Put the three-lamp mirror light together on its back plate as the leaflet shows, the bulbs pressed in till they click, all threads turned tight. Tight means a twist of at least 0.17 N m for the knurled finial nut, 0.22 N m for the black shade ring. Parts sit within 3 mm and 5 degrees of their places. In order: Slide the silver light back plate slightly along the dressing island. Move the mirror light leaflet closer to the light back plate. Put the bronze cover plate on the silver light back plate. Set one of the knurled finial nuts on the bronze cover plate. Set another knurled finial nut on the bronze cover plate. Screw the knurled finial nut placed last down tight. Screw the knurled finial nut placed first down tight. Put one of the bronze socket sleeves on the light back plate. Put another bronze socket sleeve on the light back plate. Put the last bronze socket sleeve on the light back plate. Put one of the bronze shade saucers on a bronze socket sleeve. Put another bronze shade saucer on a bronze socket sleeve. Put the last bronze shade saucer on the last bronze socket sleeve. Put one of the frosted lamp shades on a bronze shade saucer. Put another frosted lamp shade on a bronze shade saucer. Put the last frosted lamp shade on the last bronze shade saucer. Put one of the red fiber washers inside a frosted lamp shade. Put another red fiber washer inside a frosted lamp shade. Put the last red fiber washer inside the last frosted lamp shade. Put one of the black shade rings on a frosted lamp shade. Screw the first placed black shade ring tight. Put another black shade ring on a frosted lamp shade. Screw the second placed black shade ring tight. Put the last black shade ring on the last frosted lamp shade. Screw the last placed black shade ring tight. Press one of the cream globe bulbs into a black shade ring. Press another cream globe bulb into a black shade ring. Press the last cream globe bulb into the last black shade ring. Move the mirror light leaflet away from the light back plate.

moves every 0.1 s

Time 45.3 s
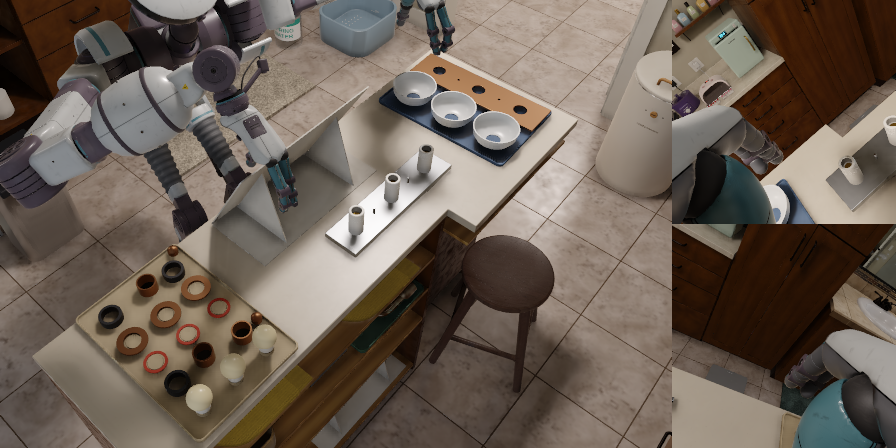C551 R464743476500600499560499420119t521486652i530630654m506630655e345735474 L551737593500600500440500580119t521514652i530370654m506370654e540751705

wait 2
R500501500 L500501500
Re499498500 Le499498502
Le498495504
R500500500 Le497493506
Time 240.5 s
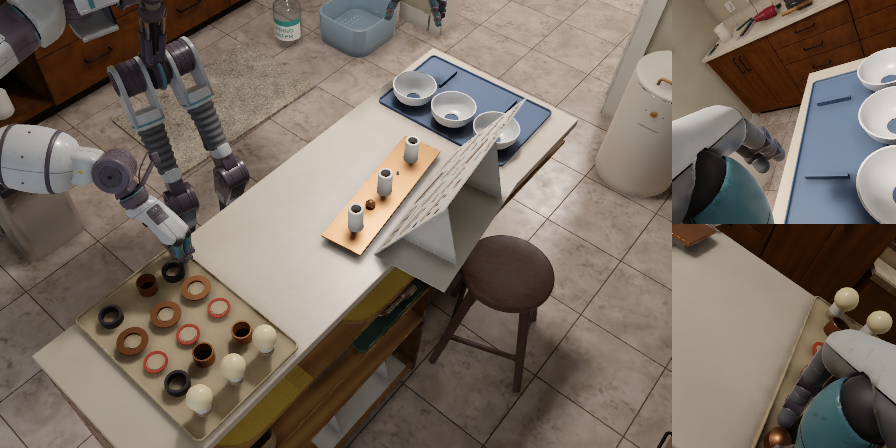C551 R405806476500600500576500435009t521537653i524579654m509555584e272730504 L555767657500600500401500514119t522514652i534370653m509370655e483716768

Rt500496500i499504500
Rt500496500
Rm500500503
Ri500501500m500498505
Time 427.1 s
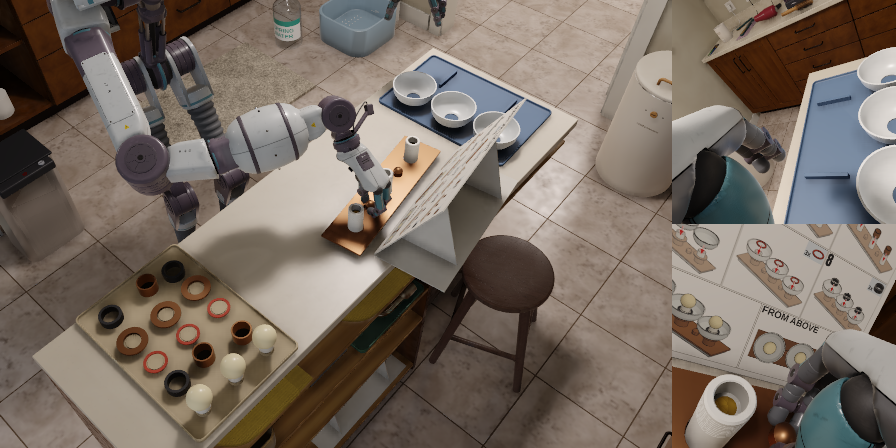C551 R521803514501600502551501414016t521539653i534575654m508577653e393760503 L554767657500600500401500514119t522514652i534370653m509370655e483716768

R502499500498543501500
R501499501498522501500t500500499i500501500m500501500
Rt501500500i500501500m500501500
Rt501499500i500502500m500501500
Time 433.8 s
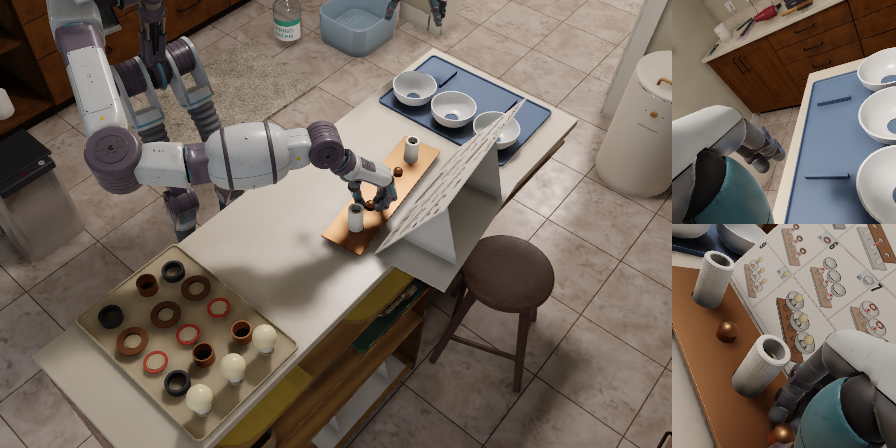C551 R520803513499600498599501512018t522538654i534576655m509578655e382745492 L554767657500600500401500514119t522514652i534370653m509370655e483716768

R500500500502493499500t500509497i499498498m500497498e499516505
R501500501501520500500t500515495i499495498m500494497e495532509
R501501501501536500500t500516495i499494498
R501500501500542500500m499493498
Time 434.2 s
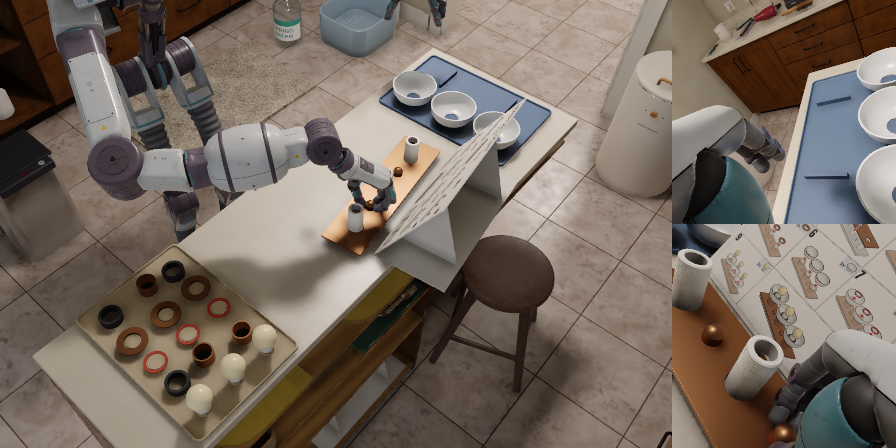C551 R520804513500600501600500492015t521541653i533575654m509578654e381754495 L554767657500600500401500514119t522514652i534370653m509370655e483716768

R502499500499544500500i499495499
R502500500499547500500t502514496m499493497
R502500500499552501500
R502500500498555501500t501507498i500498499m500497499
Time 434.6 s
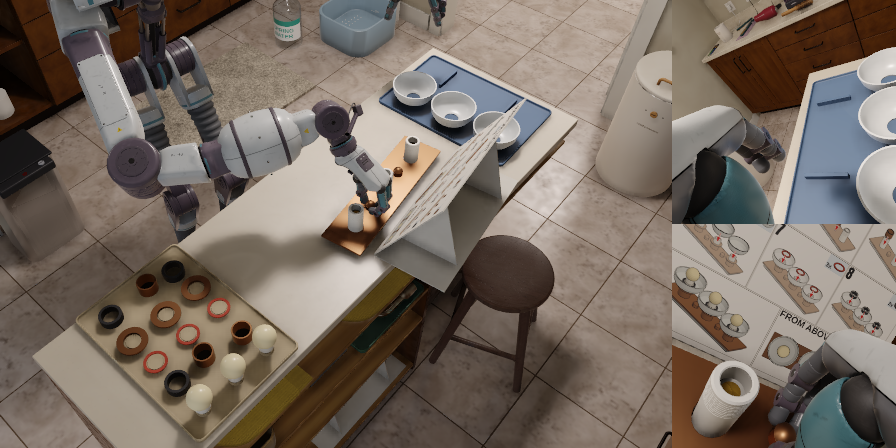C551 R520803514500600502574501432015t522540653i533575654m508577654e388760501 L554767657500600500401500514119t522514652i534370653m509370655e483716768

R502500500498556501500t499500500i500500499m500501501e547509533
R501500500498529501500i500501500
R501500500498487501500t500500499i500501500m500501500
R498501499499456501500t501500499i500502500m500501499e467490474
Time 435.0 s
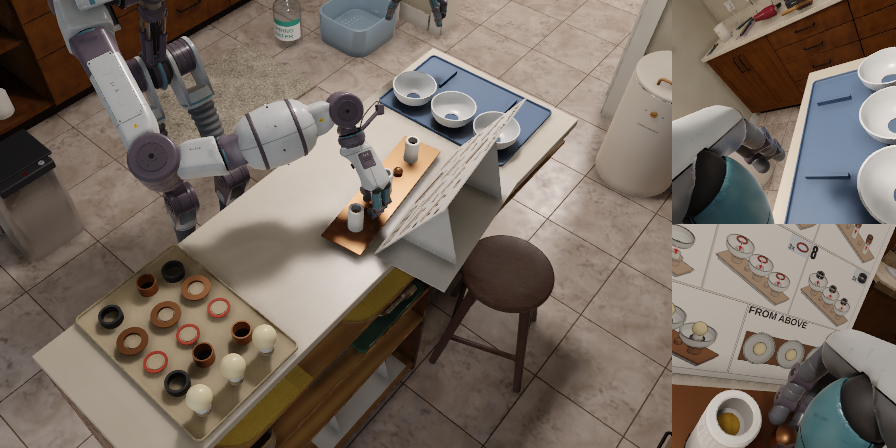C551 R521803514500600500545500411018t521538653i534576654m508578655e397762507 L555767657500600500401500514119t522514652i534370653m509370655e483716768

R497500499500445500500t500499500i500502500
R498499499501447499500m500502500e464485475
R500499500501452499500e473478478
R500499500502456499500i500503501m501499501e482475482
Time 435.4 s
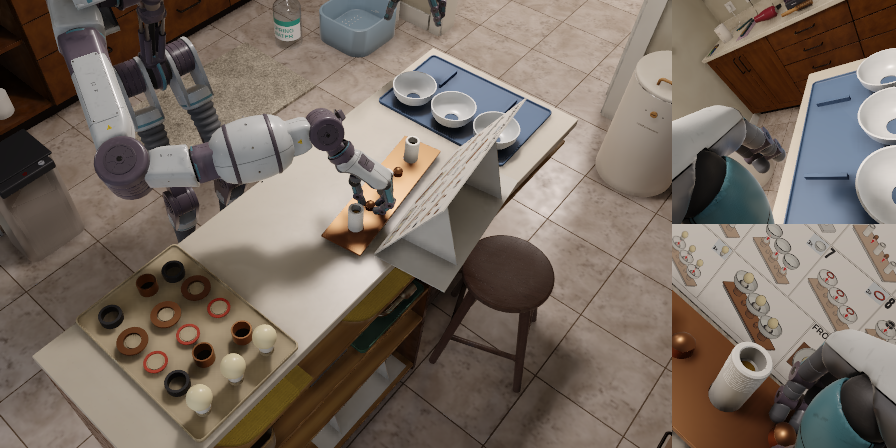C551 R520804513499600498593501464021t521537653i534578654m508580654e384755496 L554767657500600500401500514119t522514652i534370653m509370655e483716768

R500499500502459499500t500504500m501496500e489477487
R500499499502462499500m501495500
R500499498502468499500t500502500i500499500m500499499
R500500500502493499500t500508498i499495499m499497498e499512504
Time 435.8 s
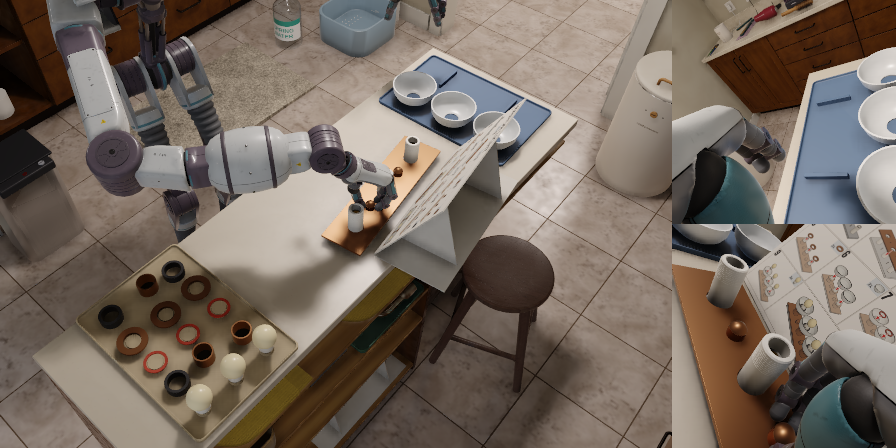C551 R520803513500600499598500519020t522538653i534580654m509578654e382749493 L554767657500600500401500514119t522514652i534370653m509370655e483716768

R501500501502520499500t501514496i499493498m499495497
R500500502501535500500t501515495i499494498m500494498
R501500501500540500500t502515496i500494499m500493498
R502500501499543500500
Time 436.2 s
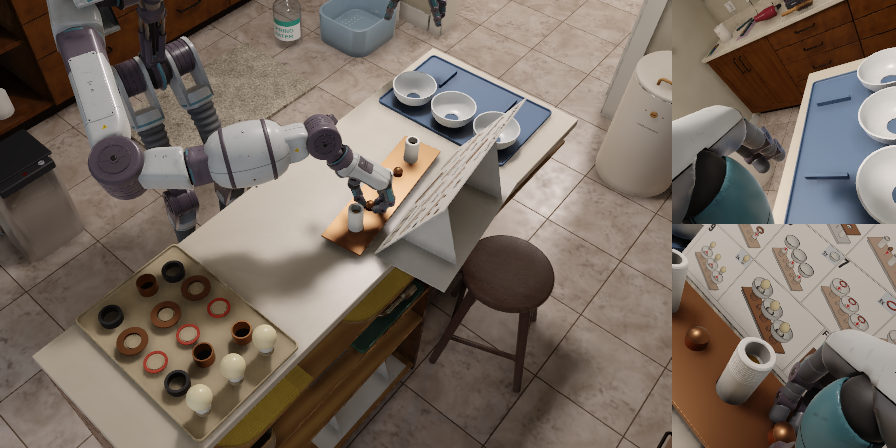C551 R520804513500600501596500471015t521541653i534576654m509577654e382754495 L554767657500600500401500514119t522514652i534370653m509370655e483716768

R502500501499546500500
R503500502499551501500t502514496i499495498
R503500501499555501500t501507498i499498499m500497499e541512526
R503500501498556501500t500501500i500501500m500501500
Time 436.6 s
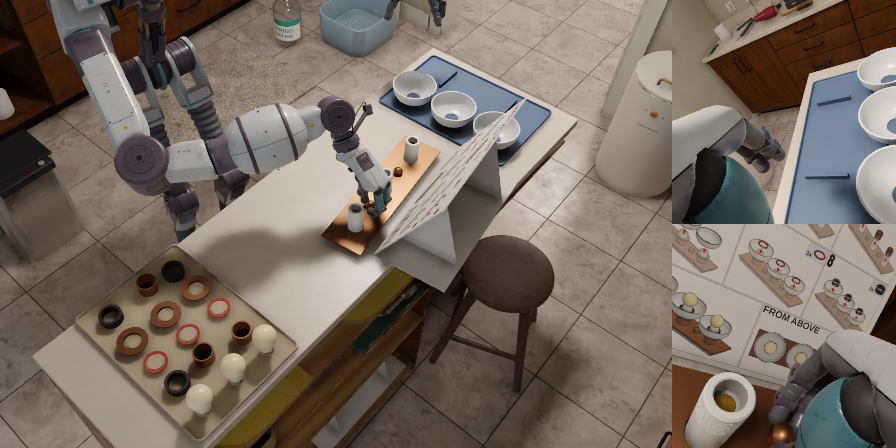C551 R520803513501600502552501415016t521539653i534576654m509576654e392760503 L554767657500600500401500514119t522514652i534370653m509370655e483716768

Rt501500500
R501500501498491501500t501500500i500501500m500501500e496496495
R500500499499458500500t501500500i500502500m500500499
R497500499500446500500t500499499m500500499e459486471
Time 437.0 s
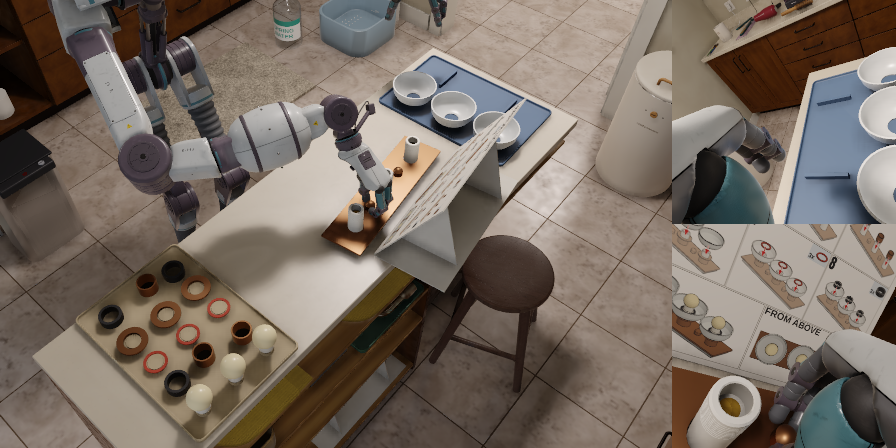C551 R521803514499600500567500426019t522538653i534578654m509578654e394760503 L555767657500600500401500514119t522514652i534370653m509370655e483716768

R497500499501447499500t499499499i500502500m500502500
R499499499501452499500e472479478
R501500500502456499500t500499501i500500501m500501501e481477483
R501499500502459499500t500502501i500497501m500497501e490475487
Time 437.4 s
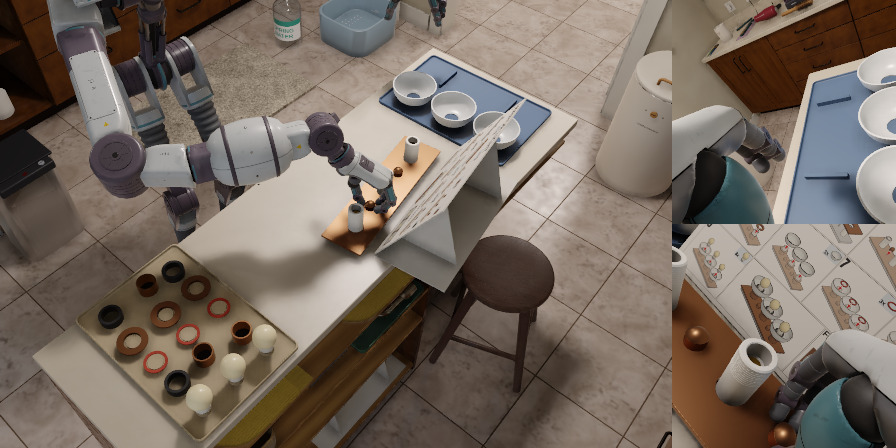C551 R520803514499600498599501484022t521537653i534579655m509580654e383752494 L555767657500600500401500514119t522514652i534370653m509370655e483716768

R500499500502462499500t500503501
R499500498502466499500t501500500i500497500m500495500
R500500499502487499500t500505498i500498499m500499499e500510503
R501500500502515500500t501511497i499496498m500496498e497515504
